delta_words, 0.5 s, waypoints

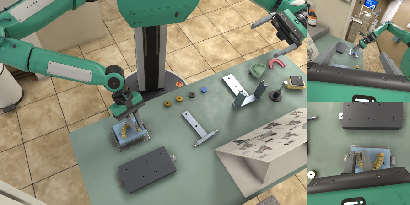R -60 827 413, 33 84 -42, -79 0 -61, 17. L 360 568 593, -87 7 -48, -48 -20 85, 110. Base. Camera 899, 0 85 53, 100 0 0

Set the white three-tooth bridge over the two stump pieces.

R up 30 tipaway 0 L right 1 tipaway 0 B500500500
